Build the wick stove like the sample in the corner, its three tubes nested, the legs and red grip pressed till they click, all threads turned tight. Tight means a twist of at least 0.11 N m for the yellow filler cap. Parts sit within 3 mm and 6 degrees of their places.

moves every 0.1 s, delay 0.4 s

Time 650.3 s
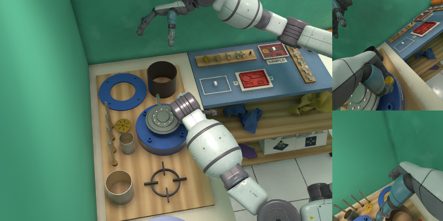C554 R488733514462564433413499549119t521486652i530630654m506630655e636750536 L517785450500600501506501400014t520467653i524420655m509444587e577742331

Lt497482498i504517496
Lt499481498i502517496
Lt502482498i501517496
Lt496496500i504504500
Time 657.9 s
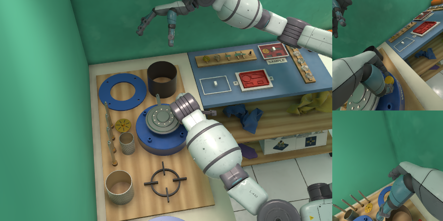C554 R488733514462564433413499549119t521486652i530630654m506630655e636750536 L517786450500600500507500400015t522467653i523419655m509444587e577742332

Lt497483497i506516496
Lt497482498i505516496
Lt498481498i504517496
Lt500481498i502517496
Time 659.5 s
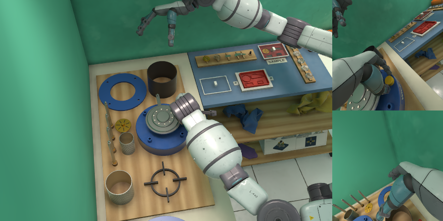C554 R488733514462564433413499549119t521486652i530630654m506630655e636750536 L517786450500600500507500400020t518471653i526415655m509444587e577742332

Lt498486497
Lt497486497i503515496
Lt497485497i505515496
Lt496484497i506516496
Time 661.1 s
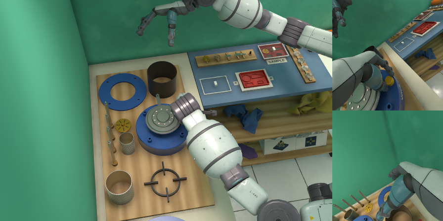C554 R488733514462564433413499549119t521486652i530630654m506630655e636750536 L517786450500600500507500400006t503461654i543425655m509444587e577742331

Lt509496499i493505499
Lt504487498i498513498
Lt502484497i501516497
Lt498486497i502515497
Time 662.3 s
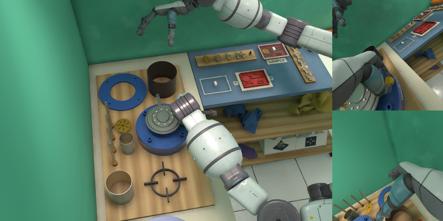C554 R488733514462564433413499549119t521486652i530630654m506630655e636750536 L517786450500600501507500400012t513465653i530421655m509444587e577742332

Lt496497500i504502500
Lt496501500i505498500
Lt497503500i504497500
Lt501506500i498494500
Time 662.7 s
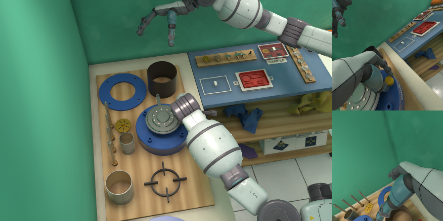C554 R488732514462564433413499549119t521486652i530630654m506630655e636750536 L517786450500600500507500400003t505459653i539427655m509444587e577742331

Lt509509500i490491500
Lt516510500i483490500
Lt517507500i484493500
Lt511500499i489501499
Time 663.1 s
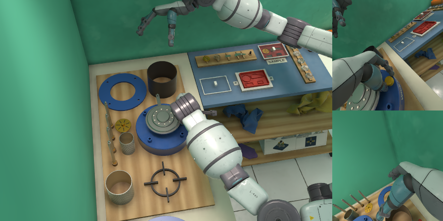C554 R488733514462564433413499549119t521486652i530630654m506630655e636750536 L517786451500600500507500400009t503463654i542423655m509444587e577742332

Lt505491498i496510498
Lt502485497i500516497
Lt498485497i502516497
Li503515497
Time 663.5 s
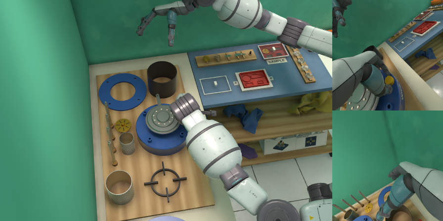C554 R488733514462564433413499549119t521486652i530630654m506630655e636750536 L517786450500600500507500400018t521469653i524417655m509444587e577742332

Lt497485497i504515496
Lt497484497i505515496
Lt497483497i506515496
Lt497482497i506516496
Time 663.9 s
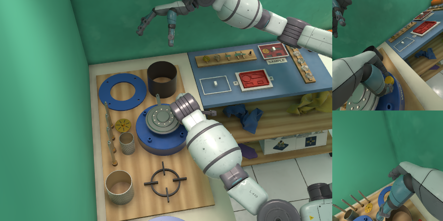C554 R488733514462564433413499549119t521486652i530630654m506630655e636750536 L517786451500600501507500400015t519467653i524420655m509444587e577742332

Lt498481498i505517496
Lt499481498i503517496
Lt501482498i500517496
Lt496496500i503503500
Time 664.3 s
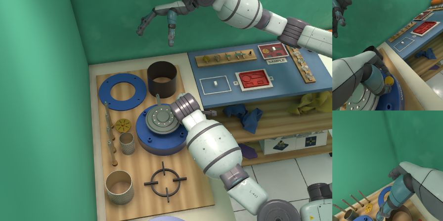C554 R488733514462564433413499549119t521486652i530630654m506630655e636750536 L517786450500600501507500400010t511464653i533422655m509444587e577742332

Lt496500500i504500500
Lt496501500i505498500
Lt499503499i501496499
Lt506507499i494492499
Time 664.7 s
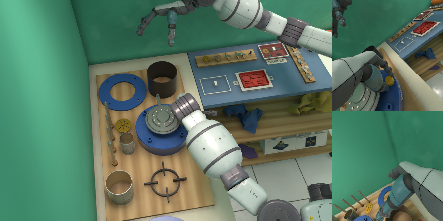C554 R488733514462564433413499549119t521486652i530630654m506630655e636750536 L517786450500600500507500400003t504459653i540427655m509444587e577742331

L499501500t513510500i485490500
Lt517509500i482491500
Lt514503500i487498500
Lt508494499i494506499
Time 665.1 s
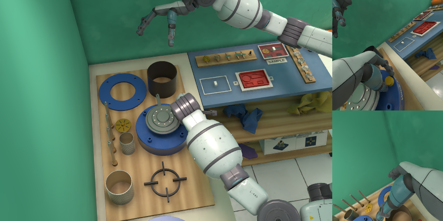C554 R488733514462564433413499549119t521486652i530630654m506630655e636750536 L517786450500600500507500400011t506464653i539421655m509444587e577742332

Lt503486498i499514498
Lt502484497i501516497
Lt498486497i502515497
Li504515496
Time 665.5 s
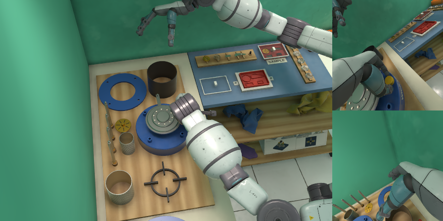C554 R488733514462564433413499549119t521486652i530630654m506630655e636750536 L517786450500600500507500400016t522468653i524418655m509444587e577742332

Lt496485497i505515496
Lt496484497i506515496
Lt496482497i506516496
Lt497481497i505517495
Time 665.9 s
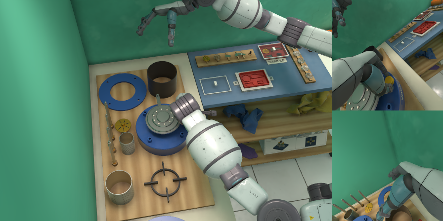C554 R488733514462564433413499549119t521486652i530630654m506630655e636750536 L517786451500600501506501400014t520467653i524420655m509444587e577742332

Lt498481498i503517496
Lt500481498i501517496
Li499516496
Lt494497499i504502499
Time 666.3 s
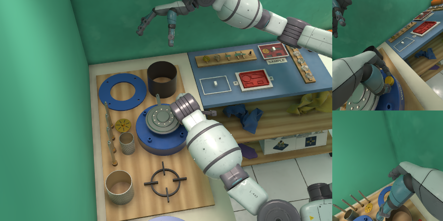C554 R488733514462564433413499549119t521486652i530630654m506630655e636750536 L517786450500600500507500400009t510464653i535423655m509444587e577742332

Lt493499499i505498500
Lt495501499i503496500
Lt502506499i496493500
L500501500t510509500i488491500
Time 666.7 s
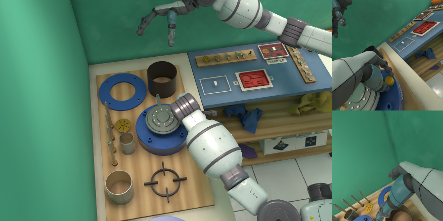C554 R488733514462564433413499549119t521486652i530630654m506630655e636750536 L517786450500600500507500400005t505461654i541427655m509444587e577742331

Lt517510500i483491500
Lt516506500i485495500
Lt510498499i491503499
Lt504489498i497511498
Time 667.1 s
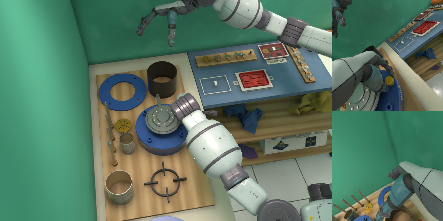C554 R488733514462564433413499549119t521486652i530630654m506630655e636750536 L517786450500600500507500400015t509467654i535419655m509444587e577742332

Lt502484497i501516497
Lt498485497i502515497
Li503514496
Lt497485497i504515496
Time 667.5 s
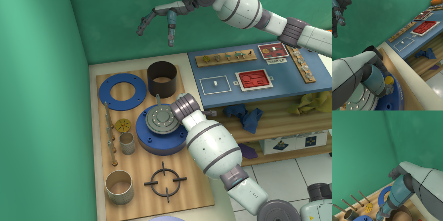C554 R488733514462564433413499549119t521486652i530630654m506630655e636750536 L517786450500600500507500400016t522468653i524418655m509444587e577742332

Lt496484497i505515496
Lt495483497i506516496
Lt494482497i506517496
Lt494481498i505518496
Lt495480498i502517496
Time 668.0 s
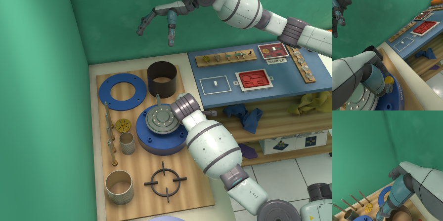C554 R488733514462564433413499549119t521486652i530630654m506630655e636750536 L517786450500600500507500400014t519466653i527420655m509444587e577742331

Lt497480497i500516496
Lt499485498i499511497
Lt495490498i501505499
Lt489496498i504498500
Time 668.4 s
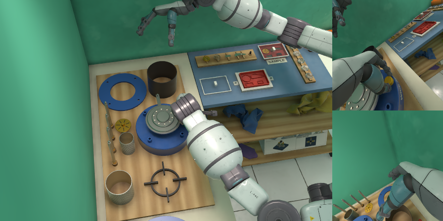C554 R489732514462564433413499549119t521486652i530630654m506630655e636750536 L518786450500600500507500400009t512465655i537426655m509444587e577742331

Lt490498498i504496500
Lt499504499i499492500
L499500500t509508499i491490500
Lt516509499i484490500
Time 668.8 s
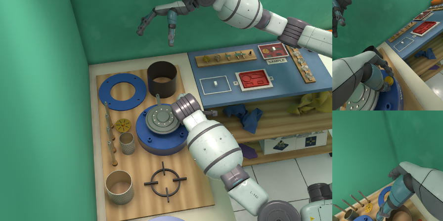C554 R488733514462564433413499549119t521486652i530630654m506630655e636750536 L517786450500600500507500400005t506462655i541428655m509444587e577742331

Lt517507499i484494500
Lt499499500i500500501m500500501
Lt503501500i495498500m500501505
Lt503500500m500501506
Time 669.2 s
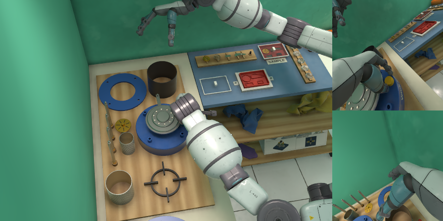C554 R488733514462564433413499549119t521486652i530630654m506630655e636750536 L517786450500600500507500400016t511467654i534418655m509444587e577742332

Li494497499
Lt503499500i497501500
Rt500503501i500497501m500496500 Lt501502500i499498500
Rt500507501i500493501m500493500 L500500500500499500500t500505500i498495500
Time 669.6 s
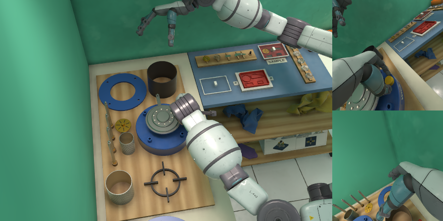C554 R488733514462564433413499549119t521486652i530630654m506630655e636750536 L517786450500600500507500400019t518470653i525414655m509445591e577742332

Rt500510501i500490501m500490500 L500495500t500508500i499492500
Rt500511500i500489500m500489500 L500488500
Rt500510500i500490500m500489500 L500479499
Rt500510500i500490500m500489500 L500472496501498500500
Rt500507501i500497500m500498500 L501472491503494499500
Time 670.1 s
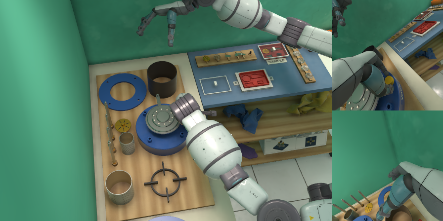C554 R488733514462564433413499549113t522491653i530624655m506625654e636750536 L517786450500600500507500400024t521473653i522411655m509445593e577742331

Rt501524500i500486500m500493500 L501479485506489498500e501499473
Rt500502500i500499500m500498500 L500486481508486497500
Rt500503500i500497500m500497500 L500489478508484496500
Rt499491499i500504499 L501491478508483496500
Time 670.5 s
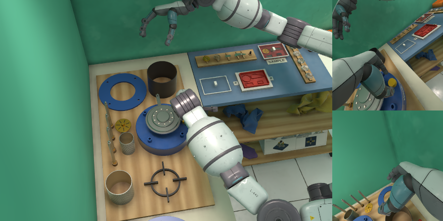C554 R488733514462564433413499549087t522504653i530611655m506612654e636750536 L517776449500600502510502400031t521477653i522406655m509445593e576739328

L501491478508483497500
L501491478509483497500
Rt500498500i500501500 L501492477509483497500
L501492477508483497500
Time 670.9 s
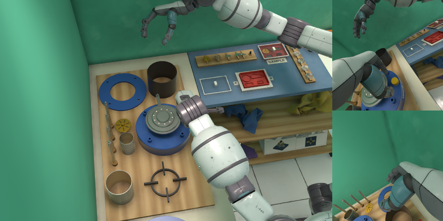C554 R488733514462564433413499549075t522512654i530607655m506609654e636750536 L517770442503599512531511406031t521477653i522406655m509445593e579742314

L501491478508483496500
R499503495500501500500 L502491479508483496500
R497506488500503499500 L502492478508484497500
R494513475501506499500 L502492478508484497500
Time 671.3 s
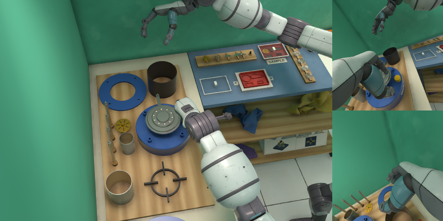C554 R488733514462564433413499549080t521508653i530608654m506609654e636750536 L517766432502597526554520419031t521477653i522406655m509445593e585748300

R490518463502510498500 L501492477508483497500e516513480
R488523456502512498500 L502492478508483497500
R488522453502512498500 L501491478508483497500
R489524452502512498500 L502492479508483497500
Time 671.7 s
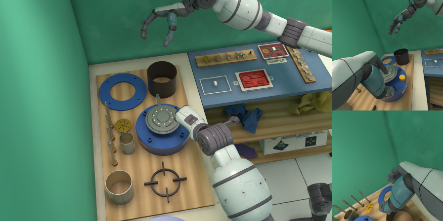C554 R487735509460565435415500553081t521507653i530608654m506609654e635752535 L518761422499592539576526440031t521477653i522406655m509445593e591754290

R488523452502512498500 L502492479508483497500
R488524452502512498500 L502492479508483497500
R487524452502512498500 L502491479508483497500
R487525452502512498500 L502492479508483497500
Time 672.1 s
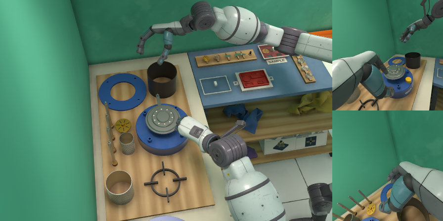C554 R482744493452568444424501565081t521508653i530608654m506609654e629760526 L518758414493588547588528461031t521477653i522406655m509445593e598761284

R487524453502512497500e474517460 L502492479508483497500e512514498
R488525452502512497500e474514459 L502492480508483497500e511513499
R488524452502512498500e474513455 L502491480508483497500
R488525452502512497500e475513452 L503492480507483496500
